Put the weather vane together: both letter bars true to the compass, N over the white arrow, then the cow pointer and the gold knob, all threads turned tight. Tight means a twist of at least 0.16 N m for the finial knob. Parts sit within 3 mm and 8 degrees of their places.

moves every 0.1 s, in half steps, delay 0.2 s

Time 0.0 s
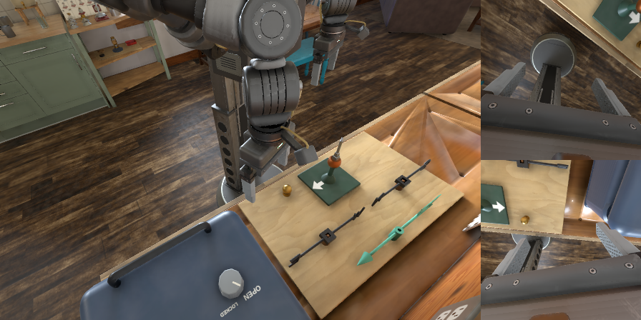C548 R507601326500600500438500422110e453507345 L561600431500600500437500422110e607503464

hold
R501498508
R503494521
R504488542
R506484565
R507482566
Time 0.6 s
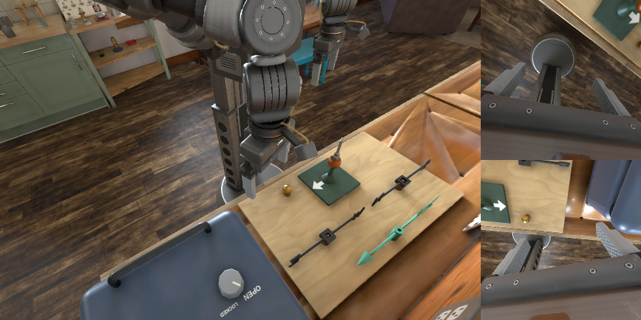C548 R507599330500600500437500422110e452506346 L561601431500600500437500422110e607503464

R506486549
R502492528
hold
hold
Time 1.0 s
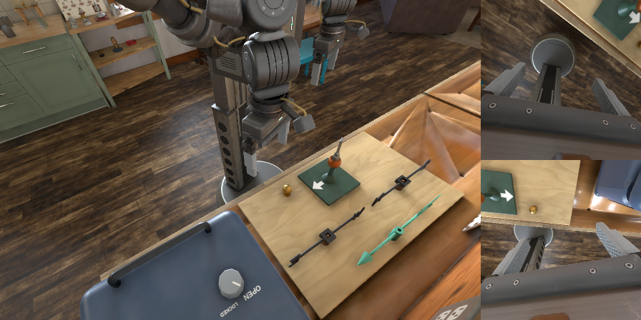C548 R508597341500600500437499422110e451503349 L561600431500600500437500422110e607503464

hold
hold
hold
hold
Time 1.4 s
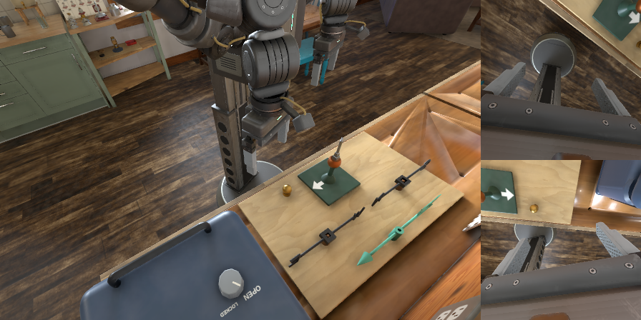C548 R508597340500600500437500422110e451503349 L561601431500600500437500422110e607503464

R502500501
R502500501
hold
hold
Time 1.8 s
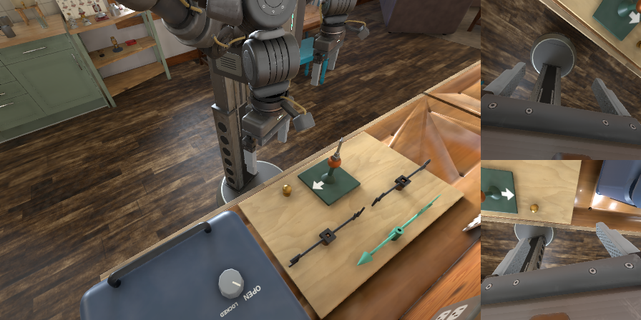C548 R508597341500600500437500422110e451503349 L561601431500600500437500422110e607503464

B500500499
B500500494
B500500484
B500500472
R496500499 B500500461
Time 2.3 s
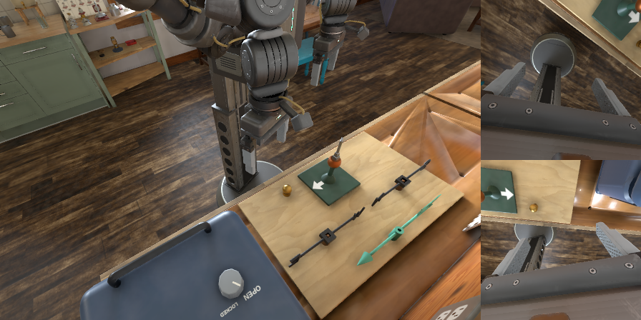C548 R506597341500600500436500423110e448503350 L560601430500600500436500423110e606503462

B500500452
R494500500 B500500445
L497500500 B500500437
B500500431
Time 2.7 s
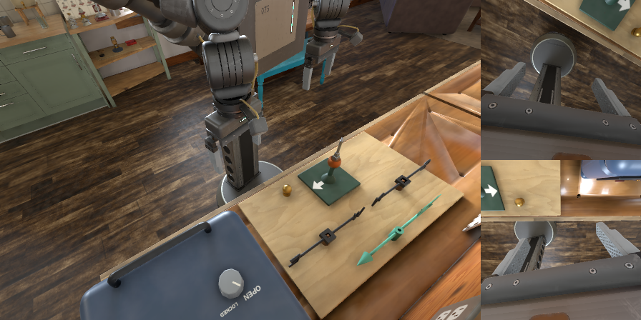C548 R485597342500600500426500433110e430503359 L552601422500600500426500433110e602503448

B500500427
B500500424
R499500502 B500500422
B500500423
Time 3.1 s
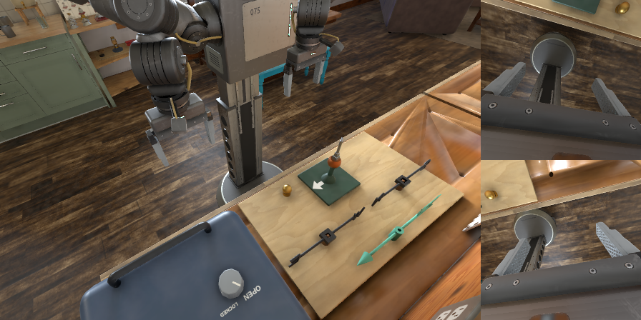C548 R454597349500600500413500451110e404503378 L537601413500600500413500451110e591503426

B500500424
B500500427
B500500433
B500500439
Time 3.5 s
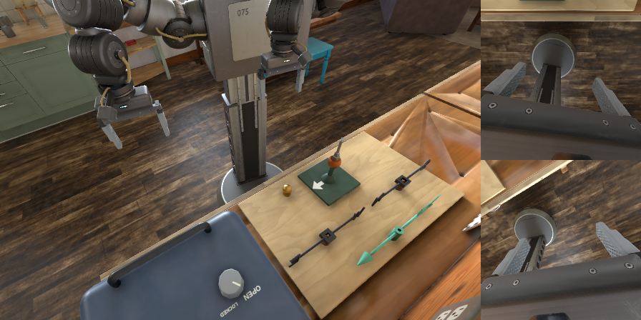C548 R423597364500600500404500473110e382503404 L519601406500600500404500473110e576503407

B500500445
R503498500 B500500454
B500500464
B500500474
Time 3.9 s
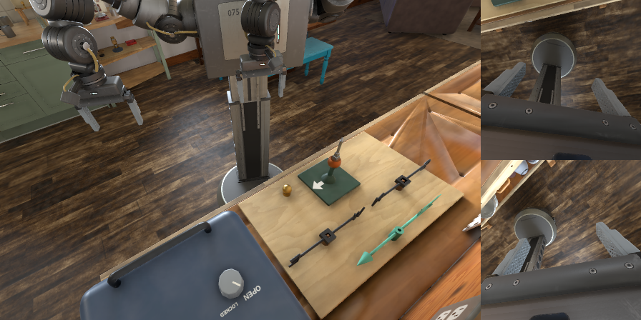C548 R404597379500600500401500490110e370503425 L506601405500600500401500490110e562503396

R504500498 B500500485
R505500497 L506500500
hold
hold
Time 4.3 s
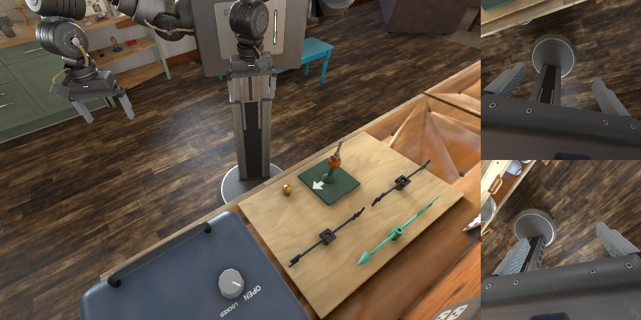C548 R399597384500600500400500495110e367503432 L502601405500600500400500495110e557503393

hold
hold
L507490498500496500500
L519480493500490500500
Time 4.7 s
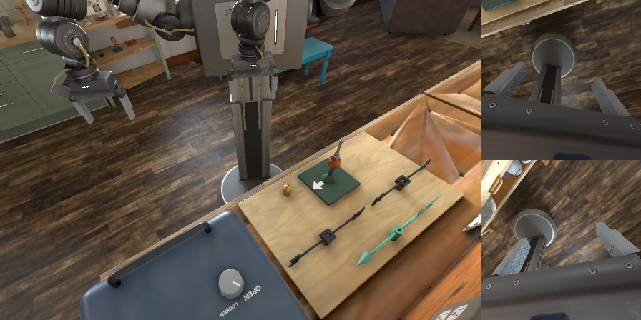C548 R400597384500600500400500495110e367503432 L502601405500600500400500495110e557503393

L550480482500476500500
L581488472500460500460
L605500463500448500460
L617510457500442500460
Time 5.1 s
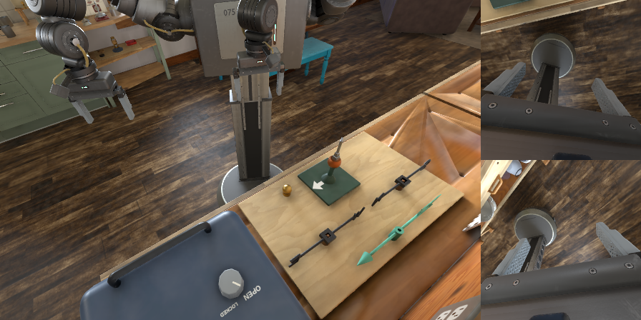C548 R399597384500600500400500495110e367503432 L511597401500600500402500478110e568502393

L617516457500442500460e616518509
L616518459500440500468e612520516
L613520459500440500500e608526521
L614522458500442500500e604532525
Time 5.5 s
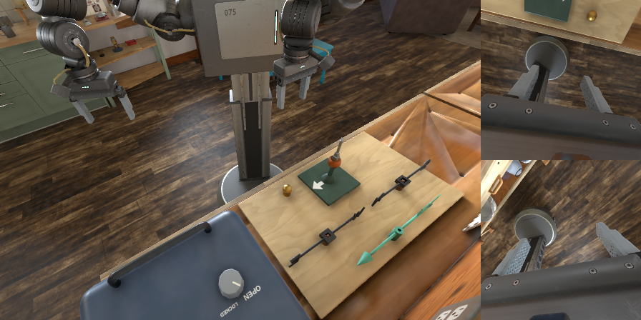C548 R400597384500600500400500495110e367503432 L536600392499600500420500440056e593506395

L615524456500442497500
L614526458500442497500
L616528459498442499500
L614530458498442499500
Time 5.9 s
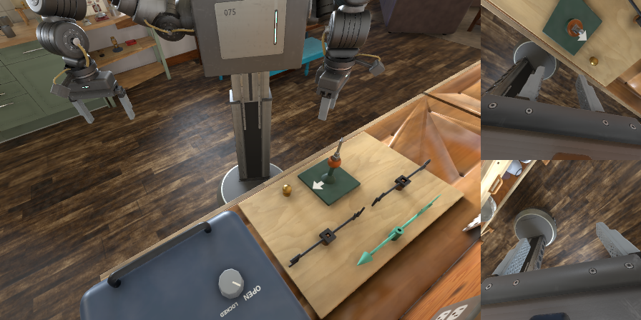C548 R400597384500600500400500495110e367503432 L560605383500600500452500412052e615513400

L614532458500442500500e570538538
L611536458500442500500
L609542458498444499500
L604548460498446499500
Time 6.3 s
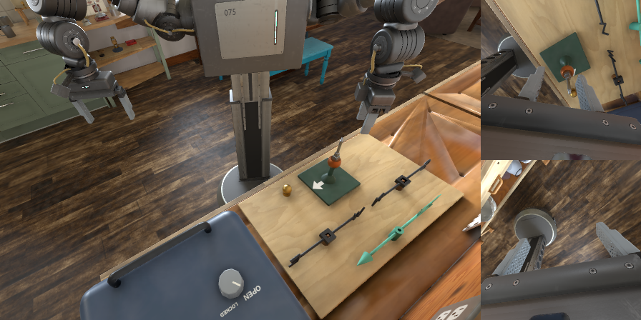C548 R400597384500600500400500495110e367503432 L584612375499600501493500400052e631522408

L604556460498446499500
L600564462498448499500
L589576465500454497500
L577586468498460499500
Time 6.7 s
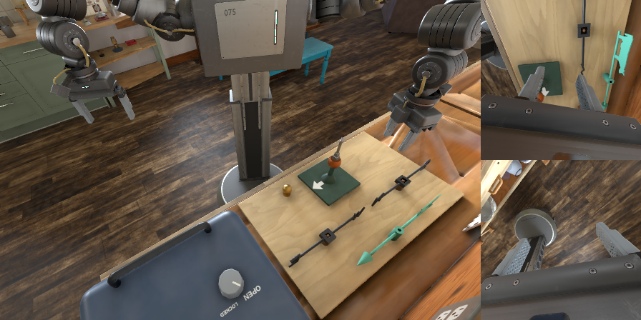C548 R400597384500600500400500495110e367503432 L605624367499600500532501405052e639533413

L555592475498472499500
L535590483498482499500
L516570490498492499500
L504546495
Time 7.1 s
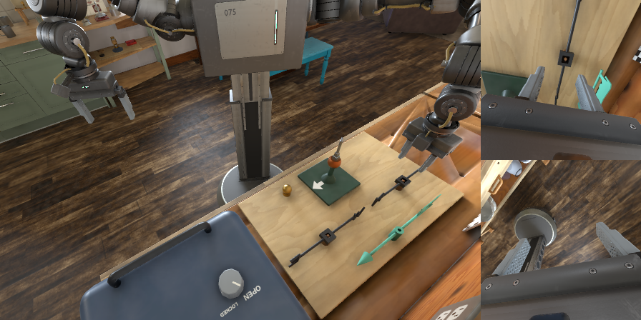C548 R400597384500600500400500495110e367503432 L618642362500600501552501415052e641544411

L498520499
hold
L498500499
hold
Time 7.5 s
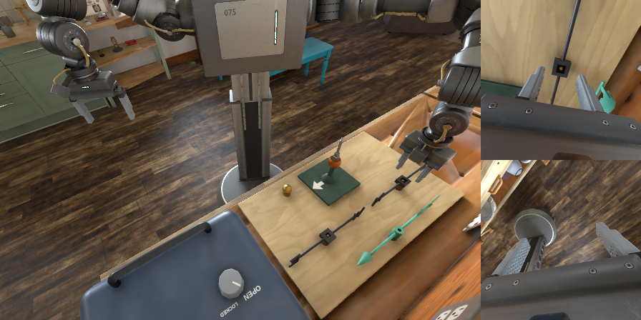C548 R400597384500600500400500495110e367503432 L619648362500600500553500415052e641548410

hold
hold
L500508500
L499520502
L502534501
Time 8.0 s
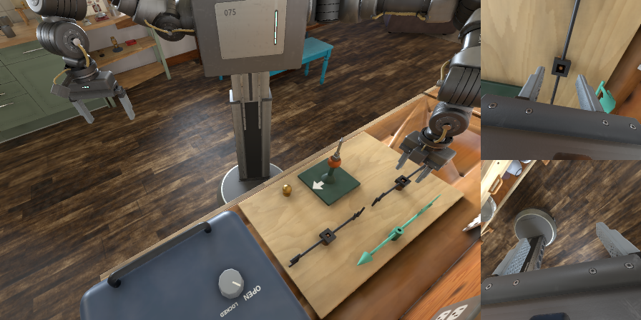C548 R400597384500600500400500495110e367503432 L619649362500600500553500415052e641548410

L501540498e504536498
L500538500e501538498
L500528500e503528500
L500514500
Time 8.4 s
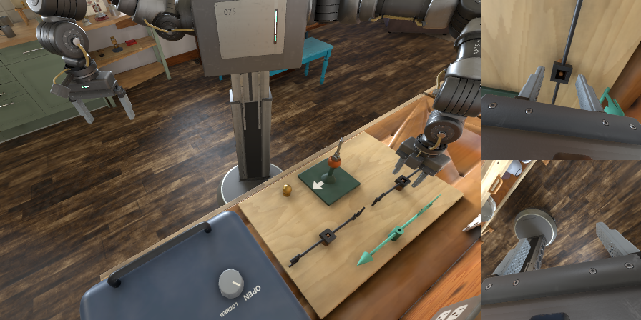C548 R400597384500600500400500495110e367502431 L619657362500600500553500415052e641555409

hold
hold
L500500500500500500460
L500500500500500500460
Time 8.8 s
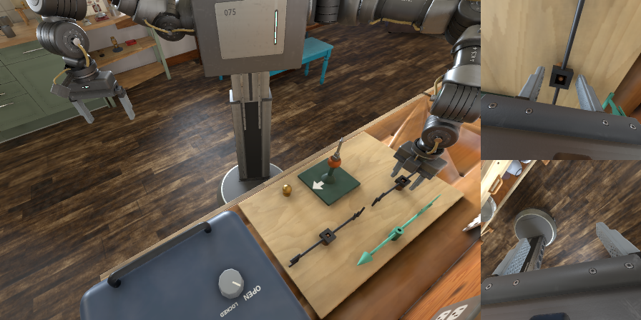C548 R400597384500600500400500495110e367503432 L619658362500600500553500415052e641556409

L500500500500500500460
L500500500500500500460
hold
hold
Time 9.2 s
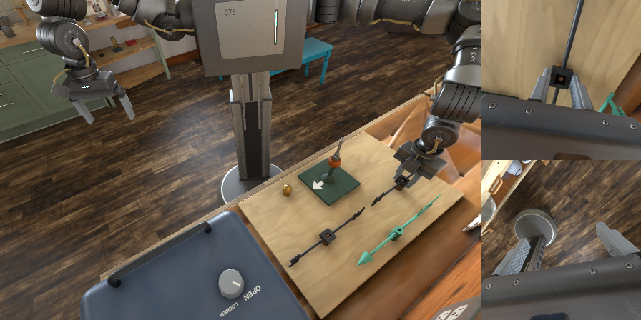C548 R400597384500600500400500495110e367503432 L619659362500600500553500415032e641557409

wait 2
L500484500
L497466500
L485436503
L467414509
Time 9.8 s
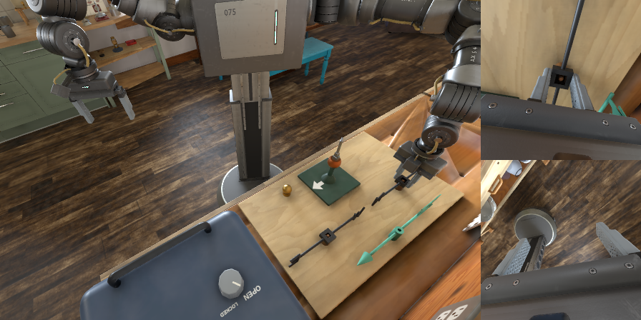C548 R400597384500600500400500495110e367503432 L619657362500600500553500415032e641555409

L441402511
L420404514
L408408516e473438482
L404414518e462430476
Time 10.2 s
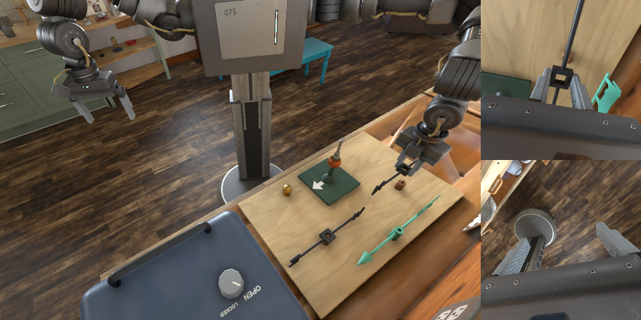C548 R400597384500600500400500495110e367503432 L610639363500600500553500415032e640545410

L399416517e455430473
L398420519e444420474
L394424520e437424473
L397430520e435434474
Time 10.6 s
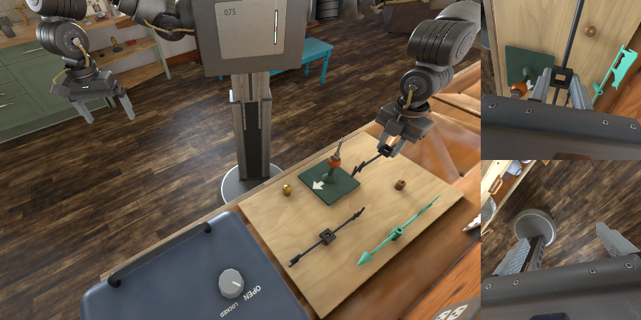C548 R400597384500600500400500495110e367503432 L590622367500600500553500415032e631530404

L401446518e437452473
L412466515
L441496511
L472516505
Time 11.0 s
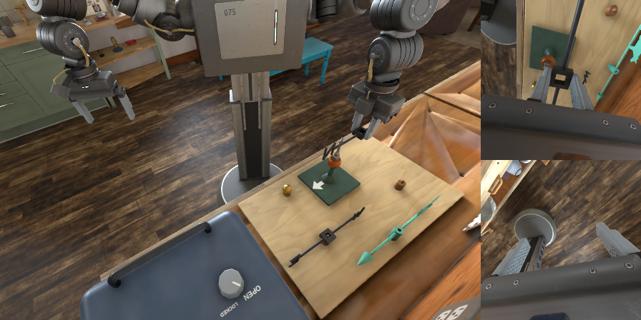C548 R400597384500600500400500495110e367503432 L570609371501600500553500415032e618520399

L493516502
hold
hold
hold
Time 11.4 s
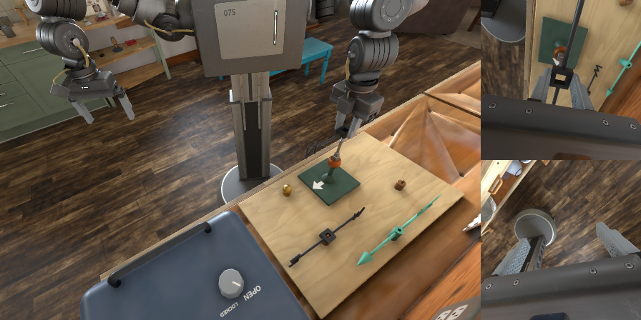C548 R400597384500600500400500495110e367503432 L564611371500600500553500415032e616521396

hold
hold
L500510500
L502524501
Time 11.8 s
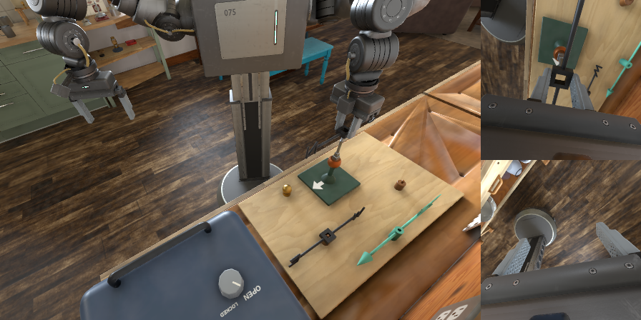C548 R400597384500600500400500495110e367503432 L564611372500600500553500415032e616521396

L502542501
L500556500
L498562499
L500562500
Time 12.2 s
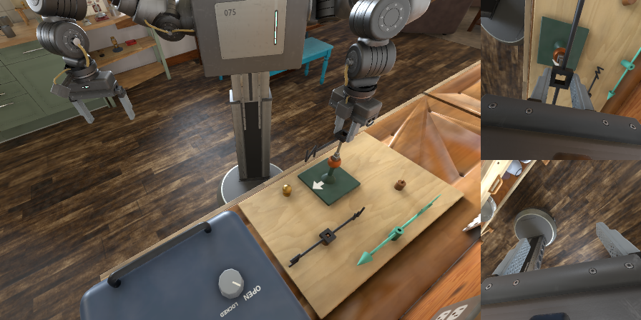C548 R400597384500600500400500495110e367503432 L564617372500600500553500415032e616527394

L502556501e494534485
L500548503
L500538503
L499528502
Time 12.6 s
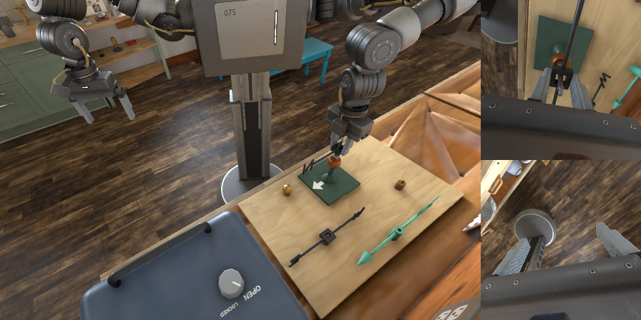C548 R400597384500600500400500495110e367503432 L564630371500600500553500415032e615535390

L498520499
L498516499
L498510499
hold
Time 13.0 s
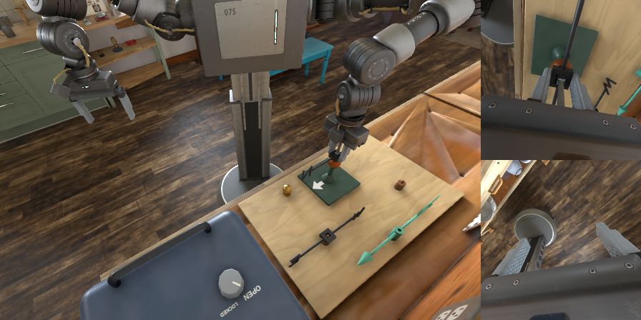C548 R400597384500600500400500495110e367503432 L564636372500600500553500415032e614538389

hold
hold
L500504500500502500520
hold
hold
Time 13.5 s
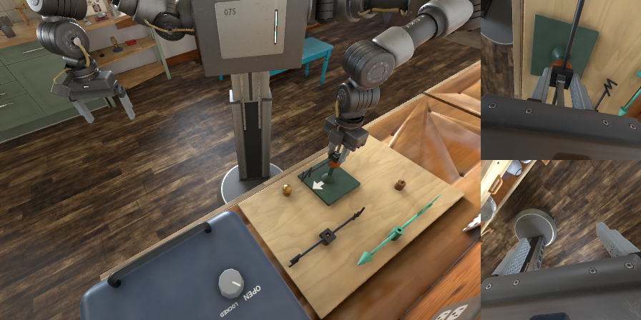C548 R400597384500600500400500495110e367503431 L564637372500600500553500415032e614539389

hold
L500502500
hold
hold
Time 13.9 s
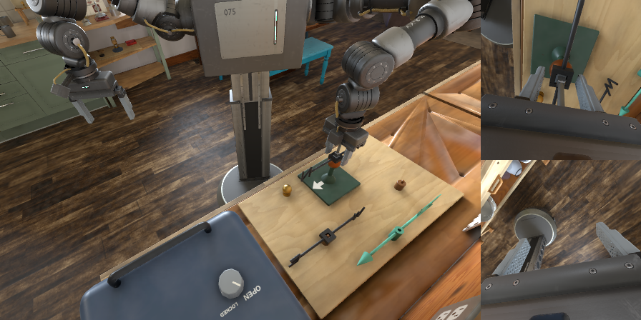C548 R400597384500600500400500495110e367503432 L564637372500600500552500415052e614539389

hold
L500488500
L498472496
L492462469
L484464442500498500500
L474482410
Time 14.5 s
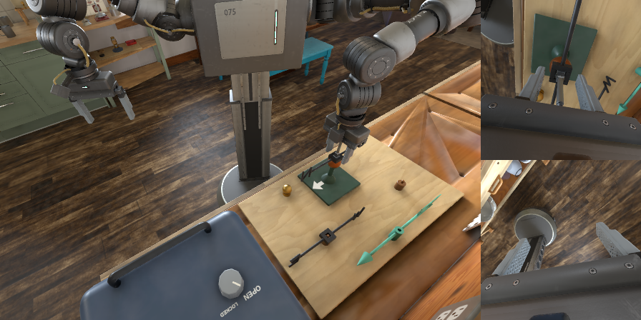C548 R400597384500600500400500495110e367503432 L563632369500600500552500415052e614536389

L469502388e427504465
L466520379e416516460
L466530379
L467538384
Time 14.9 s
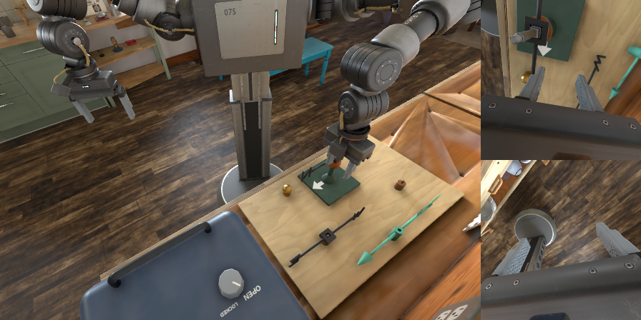C548 R400597384500600500400500495110e367503432 L557631348500600501553501415052e600536383

L469544388
L474554400
L477560418497498500500
L486554449
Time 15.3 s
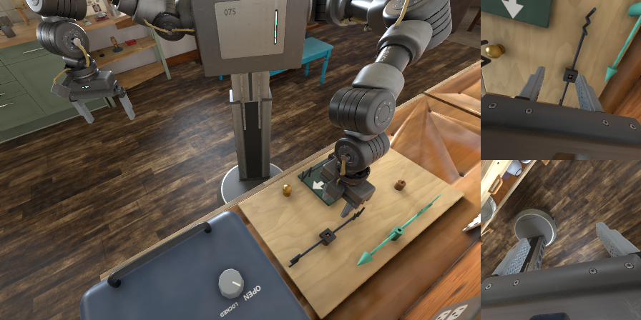C548 R400597384500600500400500495110e367503432 L551640325500600501553501415052e577547376

L494542476
L502522494e488530498
L503508500e499514502
hold
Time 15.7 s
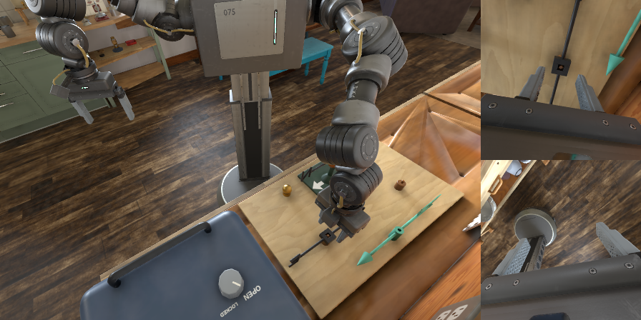C548 R399597384500600500400500495110e367503432 L549649318500600500554500416052e566558375

hold
hold
hold
L500510500
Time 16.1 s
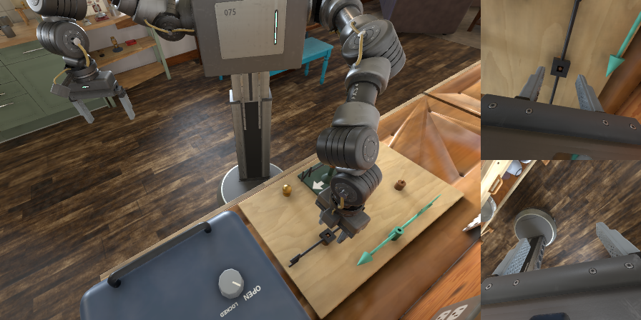C548 R400597384500600500400500495110e367503432 L549649318500600500554500416052e566558375

L500520503
L500534503500502500500
L502542501
L499538502
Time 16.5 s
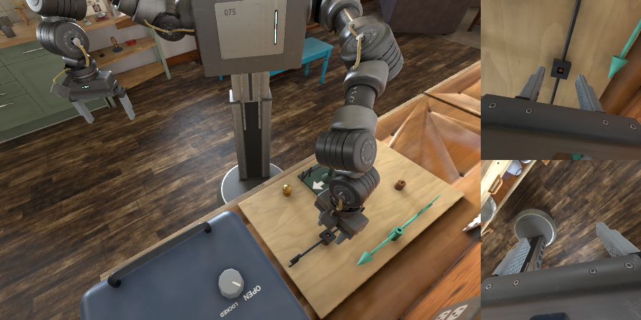C548 R400597384500600500400500495110e367503432 L549653318500600500553500415052e566561375

L499528502
L500514500
hold
hold
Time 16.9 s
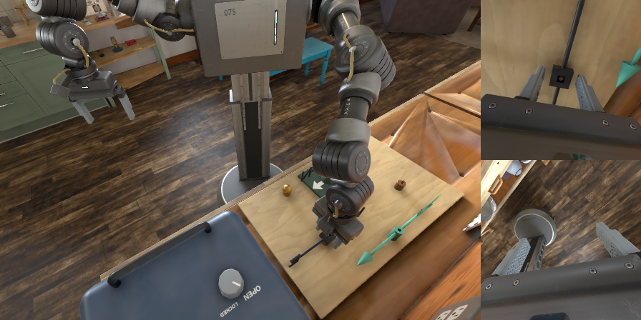C548 R400597384500600500400500495110e367503432 L549659318500600500553500415052e564566375

L500500500500500500460
L500500500500500500460
L499500502500500500460
L500498500500500500460
L500498500500500500468
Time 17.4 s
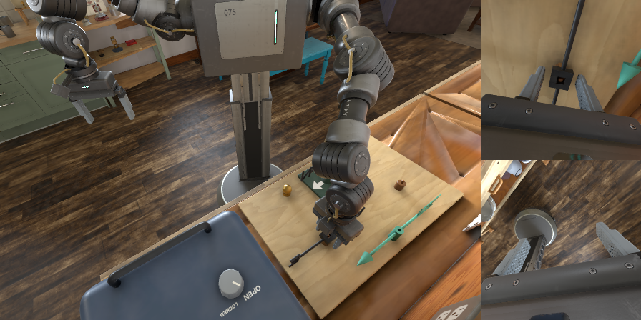C548 R400597384500600500400500495110e367503432 L549659318500600500553500415037e564566375

hold
hold
hold
hold
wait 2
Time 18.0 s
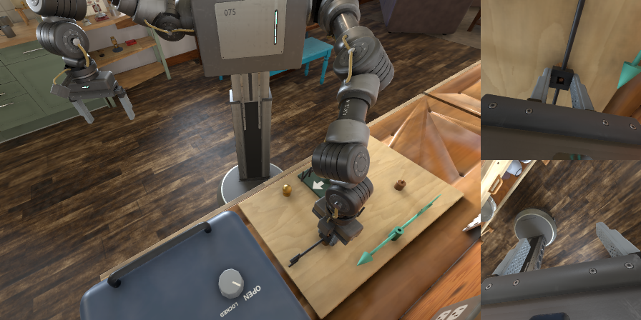C548 R400597384500600500400500495110e367503432 L549659318500600500553500415032e564566375

hold
hold
L502496501
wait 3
L500484500
L499464502
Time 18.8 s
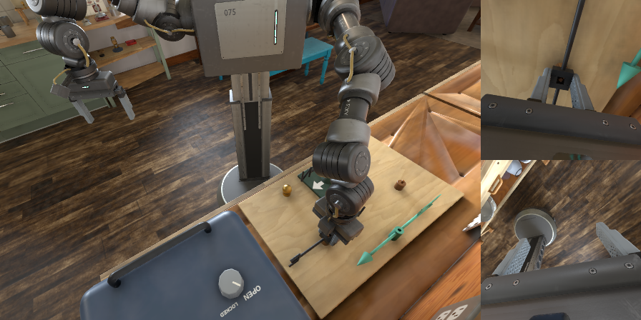C548 R400597384500600500400500495110e367503432 L549659318500600500553500415032e564566375

L502430510500506500500
L506404521500516500500
L514388543500534500500
L518392565500552500500
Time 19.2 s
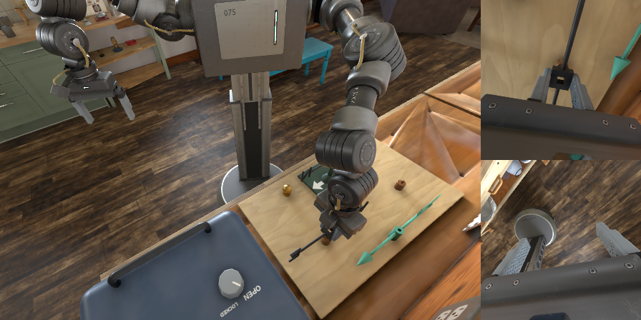C548 R400597384500600500400500495110e367503432 L549646320500600500548500412032e571554375

L524398583502568501500
L527408596503578500500
L527418604503586500500
L528424607503588500500
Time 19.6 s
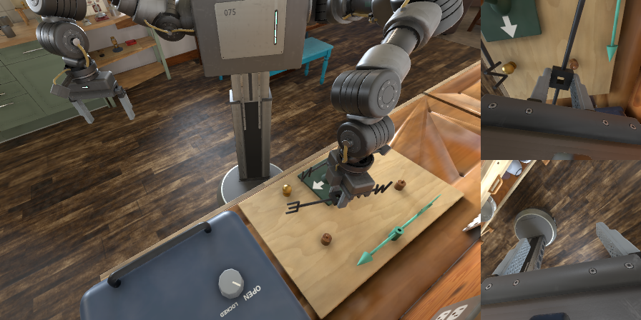C548 R400597384500600500400500495110e367503432 L554626335500600499505499400032e590532381

L529430611503592500500
L531438612503592500500
L532456608503590500500
L528476597503580500500
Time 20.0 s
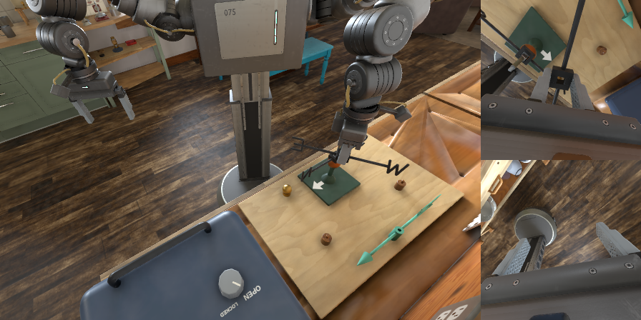C548 R400597384500600500400500495110e367503432 L559611358500600499443499418032e605517393

L518502565503554500500
L510520532502526501500
L502520510502510501500
hold
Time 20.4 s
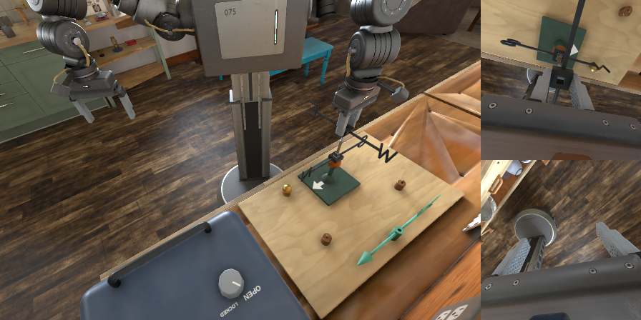C548 R400597384500600500400500495110e367503432 L564610372500600500416500446032e613514398

hold
hold
hold
hold
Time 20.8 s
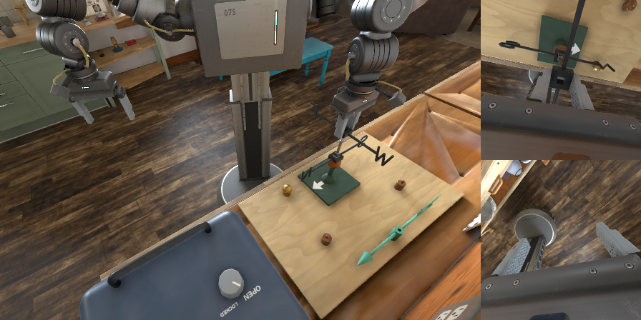C548 R400597384500600500400500495110e367503432 L563611372499600500415499448032e613515398

hold
L498500499
L500500500
hold
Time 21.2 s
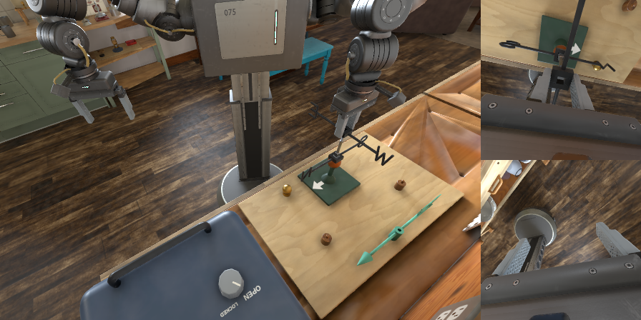C548 R400597384500600500400500495110e367503432 L563612372499600500415499448032e613515398

hold
L500512500
L501528498500500497500
L501548498
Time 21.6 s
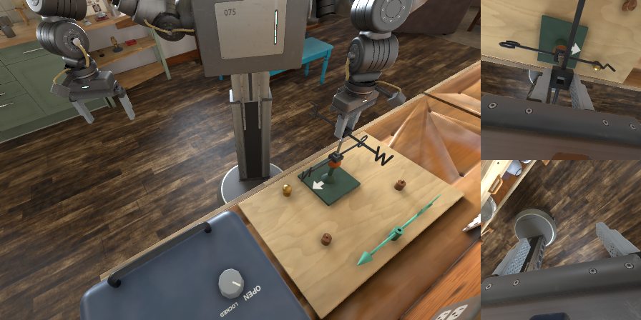C548 R400597384500600500400500495110e367503432 L564612372499600500415499448032e613515398

L501560498e491536477
L500566500e495540478
L500560503e497540479
L500546503e497532485
